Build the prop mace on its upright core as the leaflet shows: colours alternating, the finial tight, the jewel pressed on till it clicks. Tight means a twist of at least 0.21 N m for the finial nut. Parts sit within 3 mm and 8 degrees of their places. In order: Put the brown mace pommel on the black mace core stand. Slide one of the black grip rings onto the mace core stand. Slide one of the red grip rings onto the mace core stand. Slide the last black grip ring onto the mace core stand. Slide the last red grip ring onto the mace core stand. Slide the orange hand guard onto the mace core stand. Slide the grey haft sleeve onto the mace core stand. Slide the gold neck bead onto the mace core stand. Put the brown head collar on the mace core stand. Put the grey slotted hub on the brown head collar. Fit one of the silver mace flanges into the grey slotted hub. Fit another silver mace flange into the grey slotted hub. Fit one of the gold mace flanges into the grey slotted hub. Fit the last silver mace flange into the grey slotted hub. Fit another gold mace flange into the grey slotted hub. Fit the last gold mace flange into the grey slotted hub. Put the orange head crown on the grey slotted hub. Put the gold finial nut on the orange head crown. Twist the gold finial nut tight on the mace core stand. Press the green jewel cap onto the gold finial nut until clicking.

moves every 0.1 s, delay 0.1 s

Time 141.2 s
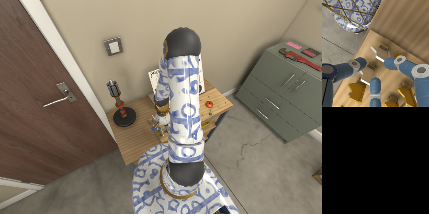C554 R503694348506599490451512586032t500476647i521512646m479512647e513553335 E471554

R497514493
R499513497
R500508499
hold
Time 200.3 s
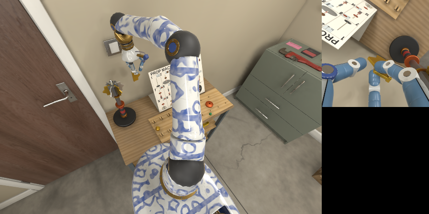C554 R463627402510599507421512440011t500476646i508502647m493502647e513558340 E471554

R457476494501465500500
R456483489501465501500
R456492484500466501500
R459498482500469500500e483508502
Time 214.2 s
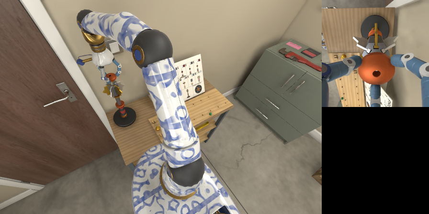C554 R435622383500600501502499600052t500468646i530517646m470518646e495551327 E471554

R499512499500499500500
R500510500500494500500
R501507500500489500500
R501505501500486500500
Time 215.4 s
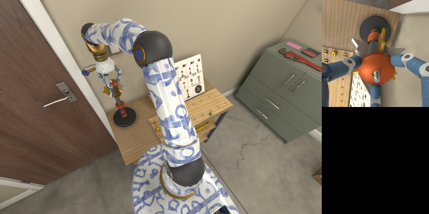C554 R435632382500600501480499598052t500468646i530517646m470518646e495552329 E471554

R500500500500497500500t500509497i488494496m512494496
R500500500500494500500t500503499i496498499m504498499
R500500500500492500500t500499500i501500500m499500500
R500498500500493500500
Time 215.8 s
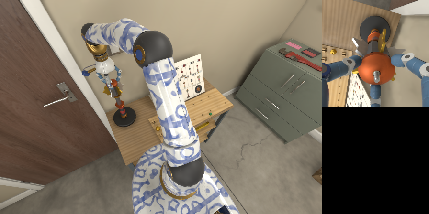C554 R435632382500600501475499597053t500468646i531518646m469518646e495552329 E471554

R500490500500495500500e504500501
R501481499t500501500i499499500m501499500
R504475495
R510475488t500502500i498499500m502499500
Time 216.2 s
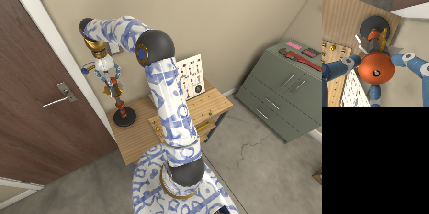C554 R435626382500600501469499595056t500466646i532518646m468519646e496552329 E471554

R524486479500501500500
R538500472500503500500t500499500m502499500
R546513472500505500500t500498500
R548522475499507499500t500497500
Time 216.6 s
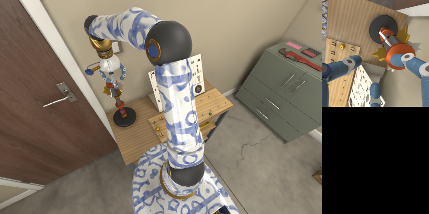C554 R447623373499600502471498596052t500467646i530517646m470517646e504543319 E471554

R545533480499507499500m500500501
R539542484499507500500m499500500
R533548490499507500500
R528552494499507499500
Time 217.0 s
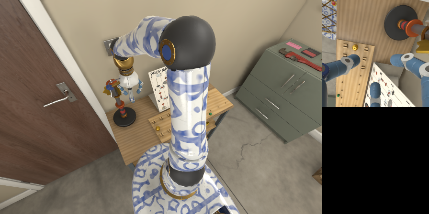C554 R465638365499600501482499598054t500465646i530517646m470517647e512537309 E471554

R525555495499506499500
R524555495500506500500e503512524
R525555495501507500500
R525555495500507500500
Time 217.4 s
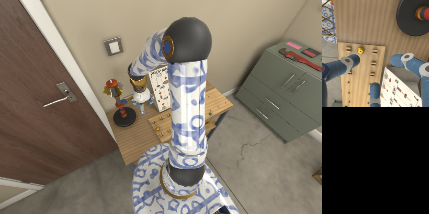C554 R477662363500600500491500600054t500465646i530517646m469517646e513540317 E471554

R524554496500506500500
R524555496501506500500
R523552496501506500500
R521547496501505499500
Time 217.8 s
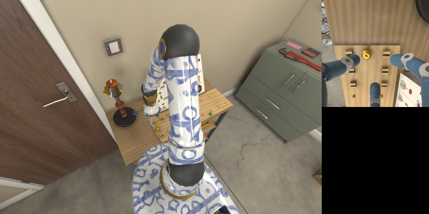C554 R487686360499600500501500600054t500465646i530517646m469517646e511549330 E471554

R517537497501504499500
R512525498501503500500
R506512499
hold
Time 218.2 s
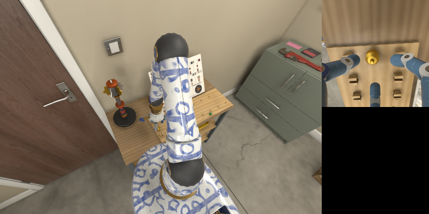C554 R494700359500600500507500600054t500465646i530517646m469517646e507559340 E471554

hold
hold
R502507498
R504515497
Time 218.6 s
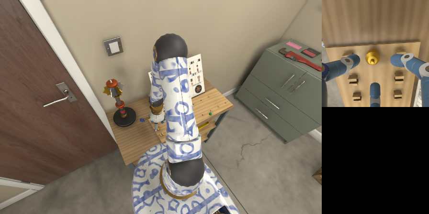C554 R494700359500600500507500600054t500465646i530517646m469517646e506559340 E471554

R503519498
R501520499
R500519500
R499516500
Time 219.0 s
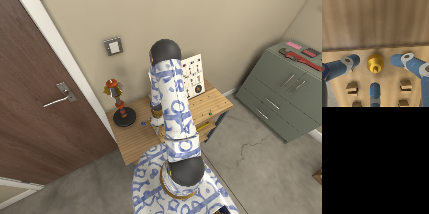C554 R495709358500600500506500600054t500465646i530517646m469517646e503565344 E471554

R500508500
R500502500
hold
hold
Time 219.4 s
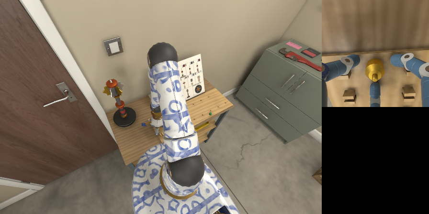C554 R495712359500600500507500600054t500465646i530517646m469517646e501569346 E471554

Rt500502500i498499500m502499500
Rt500505500i496498500m504498500
hold
Rt500505500i496498500m504498500
Rt500505500i496498500m504498500
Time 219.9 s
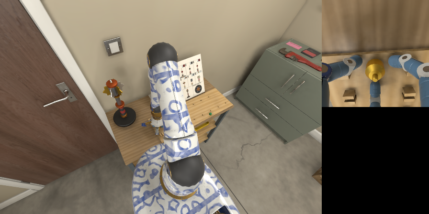C554 R495712358500600500506500600046t500469646i527515646m473515646e501569346 E471554

Rt500505500i496498500
Rt500505500i496498500m504498500
Rt500505500i496498500m504498500
Rt500505500i496498500
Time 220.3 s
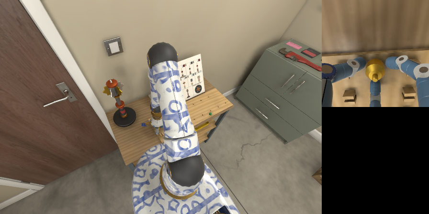C554 R495712358500600500506500600035t500476646i522513646m477513646e501569346 E471554

Rt500505500i496498500m504498500
Rt500505500i496498500
Rt500500501i500499500m504498500
Rt500501500i500499500m500500501
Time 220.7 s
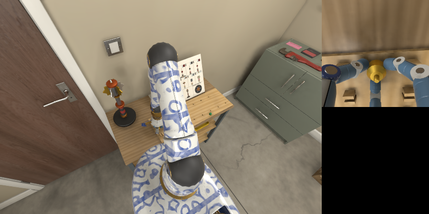C554 R495712358500600500506500600028t500480647i519512647m480511646e501569346 E471554

Rt500508496i490494495m509495496
Rt500515493i481489490m516490491
Rm516490491
hold
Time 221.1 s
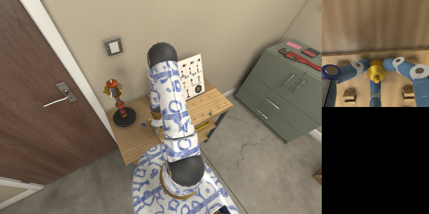C554 R495712358500600500506500600024t500482646i518511646m482510646e501569346 E471554

Ri484490492
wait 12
R500489500
R500476500
R498463501500497500500
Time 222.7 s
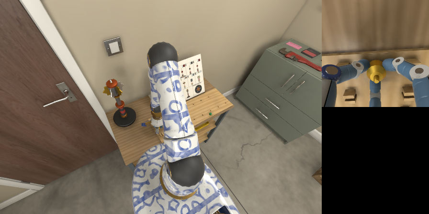C554 R495710358500600500507500600024t500482646i518511646m482510646e502567345 E471554

R496456502499492500500t500514493i483489491m517491491
R491456504499480500500t500516492i481488489m519490489
R487462506500469500500t500518491i479487487m522488487e525480483
R485465508500464499500i477486486
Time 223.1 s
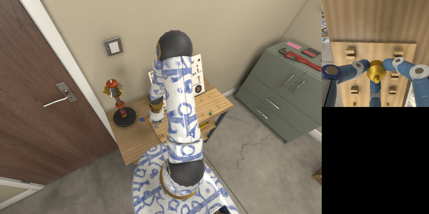C554 R492693359500600500492500600024t500482646i518511646m482511646e510554336 E471554

R484466509499463499500m522487487
R484466508499463500500t500518491
R483466508499463501500
R483466508499463500500
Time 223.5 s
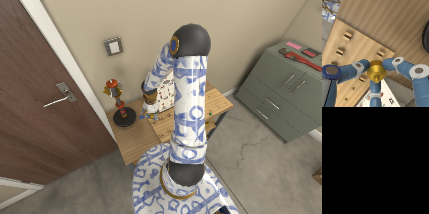C554 R486679363500600501442500581024t500482646i518510646m482511646e518548330 E471554

R483466508499463500500
R483466508500462500500
R484466508500462501500e513499496
R484465508499463500500
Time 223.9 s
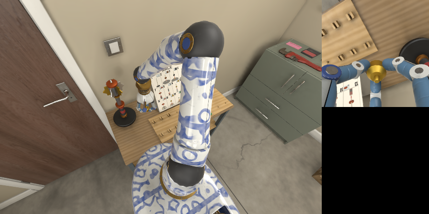C554 R479664366500600500408500539024t500482646i518510646m483511646e523546326 E471554

R483465509499463500500
R482466508500463500500
R483467508500463500500i476488487
R484466508499462500500
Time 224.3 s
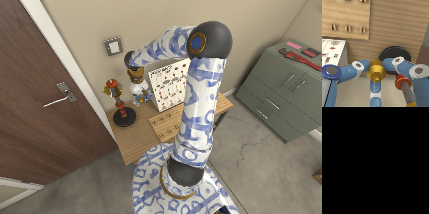C554 R472649369500600501401500485024t500482646i518510646m483511646e527545325 E471554

R484467508499463500500e506507509
R483467508500464501500
R481468507500463501500
R478470505499463500500
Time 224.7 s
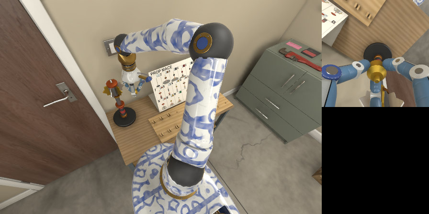C554 R465635373500600500424500435024t500482646i518511646m482511646e529547328 E471554

R475472503499462500500
R472476501500463500500
R469480500500463500500
R467487503500463500500
